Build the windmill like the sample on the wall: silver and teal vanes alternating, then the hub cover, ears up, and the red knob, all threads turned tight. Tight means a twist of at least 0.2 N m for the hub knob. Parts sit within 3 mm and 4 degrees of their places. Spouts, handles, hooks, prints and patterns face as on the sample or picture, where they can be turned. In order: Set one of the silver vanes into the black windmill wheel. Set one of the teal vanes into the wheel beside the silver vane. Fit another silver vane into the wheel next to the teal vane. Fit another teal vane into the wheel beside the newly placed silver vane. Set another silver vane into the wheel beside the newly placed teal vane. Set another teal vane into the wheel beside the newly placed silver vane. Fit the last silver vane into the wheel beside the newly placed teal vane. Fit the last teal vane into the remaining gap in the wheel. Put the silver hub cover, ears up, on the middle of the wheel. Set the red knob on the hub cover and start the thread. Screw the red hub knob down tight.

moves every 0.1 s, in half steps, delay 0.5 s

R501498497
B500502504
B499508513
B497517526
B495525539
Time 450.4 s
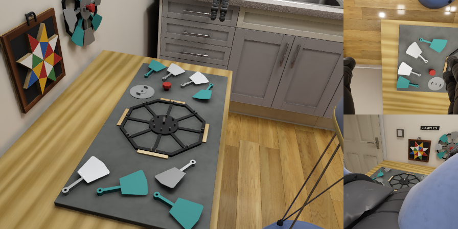C538 R546576514500600500478500402153t500408677i515590678m485590678e645460553

R501494489 B493531551
B492537561
B491541567
B490545573
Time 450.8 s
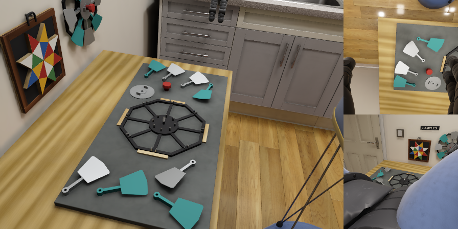C538 R541577507499600499482499402153t500408677i515590678m485590678e638460548

B489546575
B489546575
B490545573
B491541567
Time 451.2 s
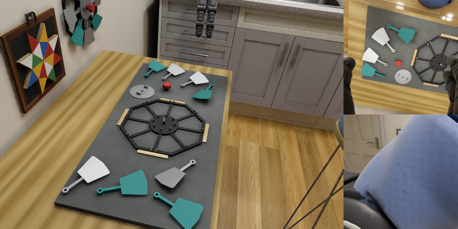C538 R522576466500600499499499400153t500408677i515590678m485590678e611459525

B492537561
B494531550
B496524538
B497516526
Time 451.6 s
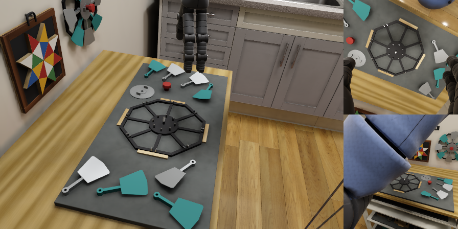C538 R510576413500600500521500402153t500408677i515590678m485590678e584459490

B498507512
hold
hold
hold
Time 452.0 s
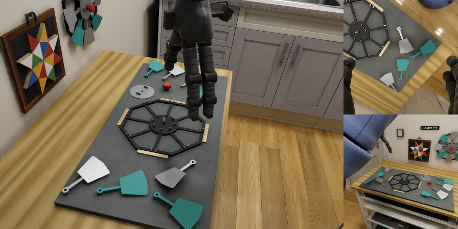C538 R508576375500600500536500407153t500408677i515590678m485590678e569460462

hold
hold
hold
hold
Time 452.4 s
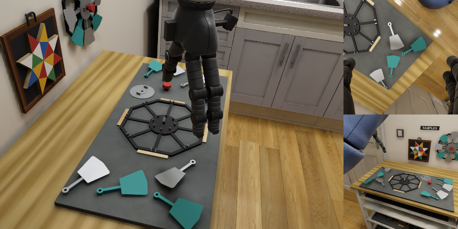C538 R508576370500600499538499408153t500408677i515590678m485590678e567460459

R507500508500496500500t500502500i500498500m500498500
R514502517500490500500t500511500i500489500m500489500
R525510532500482500500t500512500i500488500m500488500
R532520546501476502500t500510499i500490499m500490499
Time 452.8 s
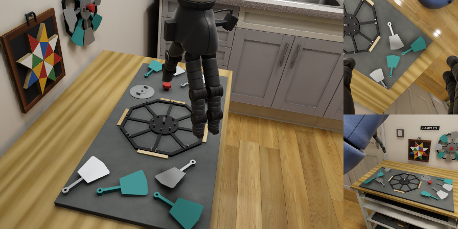C538 R508576370500600500538500408153t500408677i515590678m485590678e567460458

R536536553501472502500t500508499i500490499m500490499
R533548550502474499500t500506500i500489500m500489500
R524560534502482499500t500506500i500488500m500488500
R514566517502490499500t500507500i500488500m500488500
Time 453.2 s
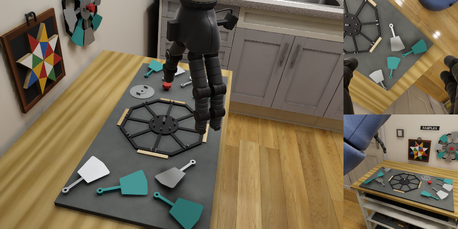C538 R511578374500600499545499411140t500418677i515580679m485580679e570461463

R506566506502496499500t500507500i500488500m500488500
R504566501t500508500i500488500m500488500
R504566499t500508500i500488500m500488500
R504568501t500509500i500488500m500488500
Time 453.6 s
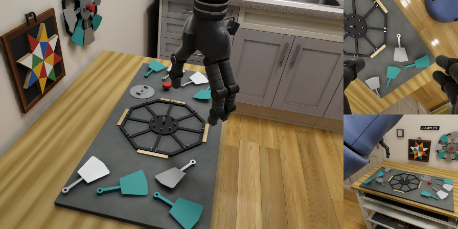C538 R517588384500600499560500420118t500427677i515567678m485567678e572469472

R504566501t500509500i500488500m500488500
R504566499t500510500i500488500m500488500e464542505
R504560499t500509500i500488500m500488500
R504554499t500511500i500488500m500488500
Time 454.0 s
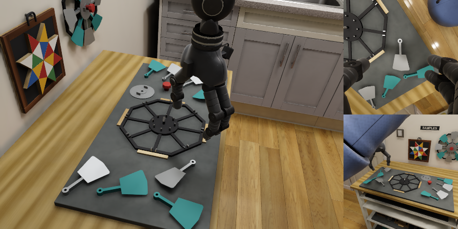C538 R517604385500600500562500421093t500437677i515552678m485552678e565474472

R504540499t500512500i500488500m500488500
R502526499t500512500i500488500m500488500
R502514499t500512500i500490500m500490500
R502506499t500512500i500495500m500495500
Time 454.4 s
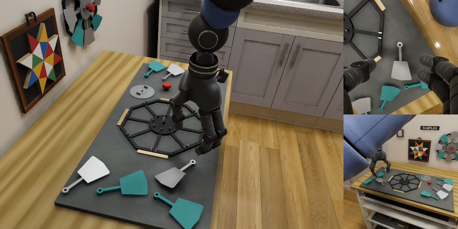C538 R517618385500600500562500421067t500448677i515537678m485537678e557481471

Rt500512500i500497500m500497500
Rt500512500
Rt500506498i500493498m500493498
Rt500503500i500499500m500499500
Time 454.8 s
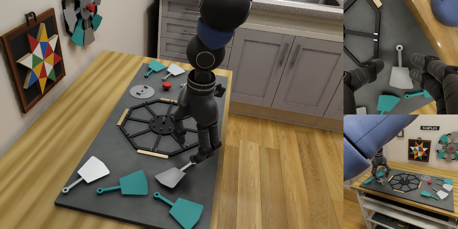C538 R517626385500600500561500421038t500463677i515523678m485523678e554484470

Rt500507498i500495499m500495499
Rt500516495i500490497m500490497
R503494497t500500501i500502501m500502501
R505494496
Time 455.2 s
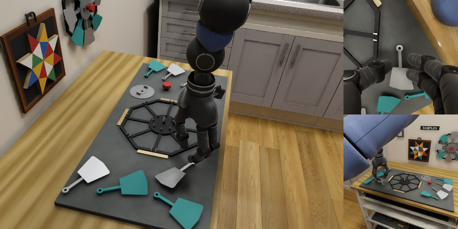C538 R517626385500600500561500421020t500477676i515519678m485519678e554485471

Rt500492503m500507502
R503496497
hold
Ri500501500
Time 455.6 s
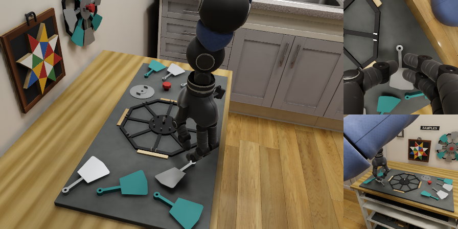C538 R517626385500600500561500421004t500487674i515513676m485513676e554484470

R502498499
R502500499
R500506500
R499516503
R501524502500498500500
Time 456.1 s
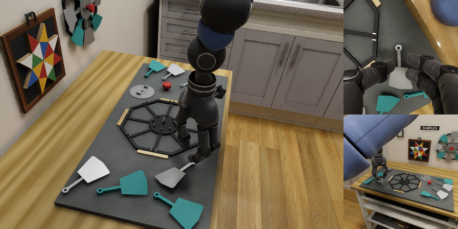C538 R518625384500600500561500421018t500479677i515519678m485519678e554484470

R502530499
R502532499
R504532499
R504530499
R504526499
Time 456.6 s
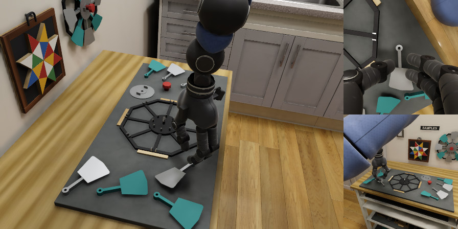C538 R517628385500600500562500421018t500479677i515520678m485519678e552486470

R502520499
R502510499
R502504499
hold
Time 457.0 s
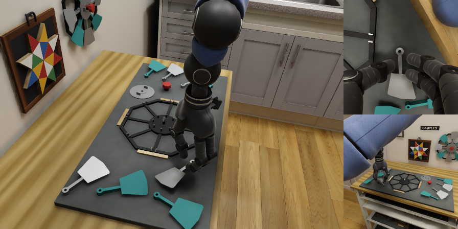C538 R517636385500600500562500422018t500479677i515520678m485519678e548489468

hold
Rt500505500i500495500m500495500
hold
Rt500505500i500494500m500495500
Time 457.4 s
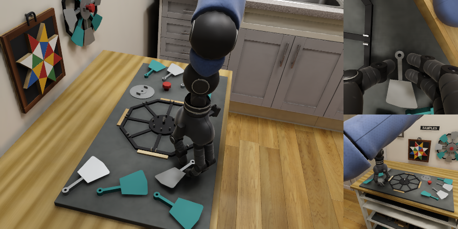C538 R517640385500600500562500422018t500479677i515520678m485519678e546491468

Rt500506500i500494500m500494500
Rt500506500i500494500m500495500
Rt500507500i500494500m500494500
Rt500504498i500499499m500499499
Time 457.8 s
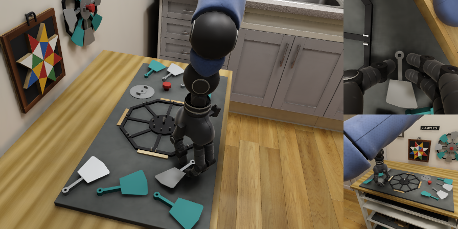C538 R517640385500600500562500422014t500481677i515517678m485517678e547491468

Rt500509496i500496498m500496498
Rt500514493i500492496m500492496
Rt500517492i500489495m500489495
R505498496t500516493
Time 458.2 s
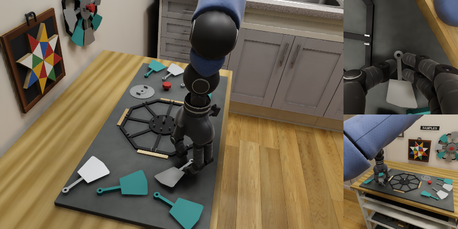C538 R517639385500600500562501422007t500482678i515511679m485512679e546490467

R504492499
R504482499
R502468499
R503460497
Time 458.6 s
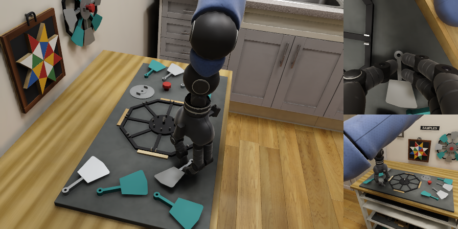C538 R517640385500600500562500422004t500484676i515510678m485511678e546491467

R501456497500502500500
R501458502500504500500
R501464508500510500500
R499476515500522500500
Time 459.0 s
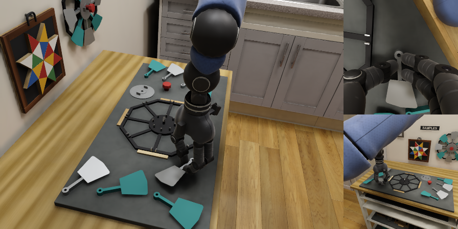C538 R517637385500600500562500422004t500485676i515510678m485511678e548489468

R496488527502534499500
R491494538503548501500
R488496548501562502500
R487498559501574502500e534546559
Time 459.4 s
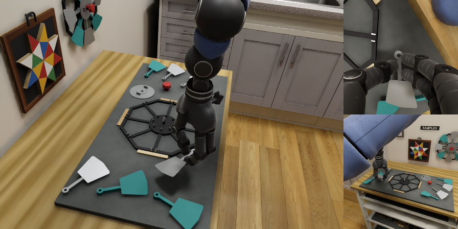C538 R517629386500600499559500419004t500485676i515510678m485511678e553486471

R487498565500582500500e536552560
R487498565502584499500e534548554
R486496568503588501500
R486496568503588501500
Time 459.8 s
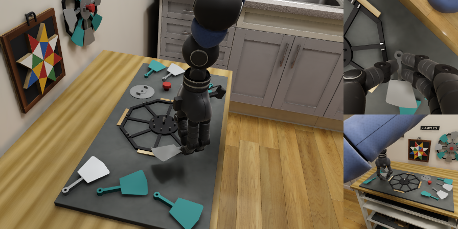C538 R515627394500600500528500404004t500485676i515510678m485511678e559490479

R486498568503586501500e535516529
R484500568503588501500e534500521
R484500568503588501500e533512525
R487506569503588501500e530498515
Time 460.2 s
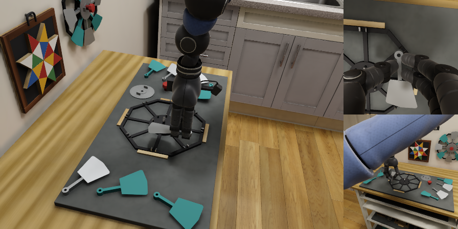C538 R511627408500600499465499406004t500485676i515510678m485511678e567500491

R487508569503584501500e526492510
R487508563503580501500e524508515
R488510554503572501500
R492510547503560501500
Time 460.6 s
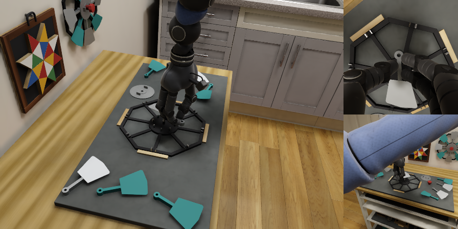C538 R508628423500600499415500447004t500485676i515510678m485511678e576504498

R493508536501546502500
R497508522500530500500
R500506513502518499500
R501504504503508501500
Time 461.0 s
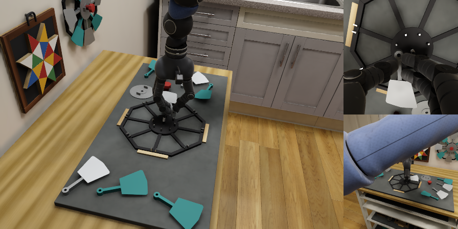C538 R504631437500600500400500504004t500485676i515510678m485511678e581504501

R502500499
R502498499
hold
hold
